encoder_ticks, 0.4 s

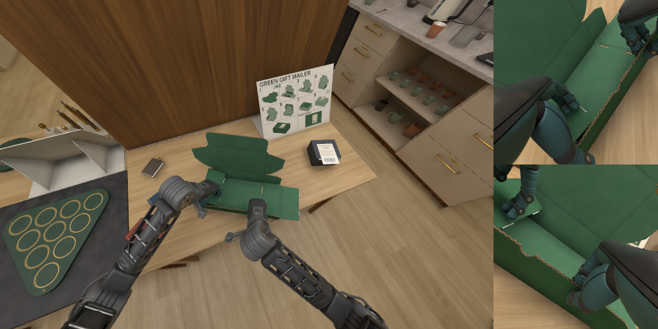R joints 2 13 -50 123 -25 -90 53, 390 -27 838, 8 -1 -100, 99 -10 9, 0, tips 15 39 124, 21 50 126, 4 51 123, -13 49 122. L joints 11 26 -26 122 29 -93 6, 426 144 866, -19 13 -97, -83 52 23, 71, tips 15 -3 124, 24 -90 125, 7 -90 125, -10 -40 66. Torso joints 357. Base. Head 0 60. Camera 227 0 1505, 50 0 -87, 0 -100 0
2076,2200,1476,3446,1769,1020,2656,0,15,39,124,21,50,126,4,51,123,-13,49,122,2168,2345,1757,3441,2372,985,2117,71,15,-3,124,24,-90,125,7,-90,125,-10,-40,66,357,0,0,2048,2048,2731

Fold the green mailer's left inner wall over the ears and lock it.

2072,2202,1475,3437,1767,1025,2662,0,20,71,107,19,32,116,5,46,121,-11,42,119,2238,2373,1753,3374,2502,968,1940,72,15,-4,124,24,-90,125,6,-91,126,-10,-40,66,357,0,0,2048,2047,2731
